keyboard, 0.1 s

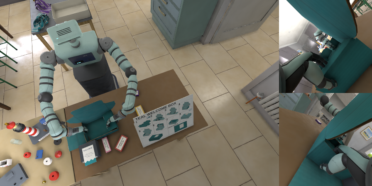R -455 1081 238, 19 98 8, 96 -21 21, 0, tips 12 34 103, 17 42 104, 4 44 106. L -236 1030 273, -24 93 -28, 86 34 39, 52, tips 13 -7 104, 18 -71 105, 4 -71 105. Base. Camera 1878, -3 89 45, 100 4 0

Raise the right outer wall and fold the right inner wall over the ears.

L> f2 i1 l2 x11
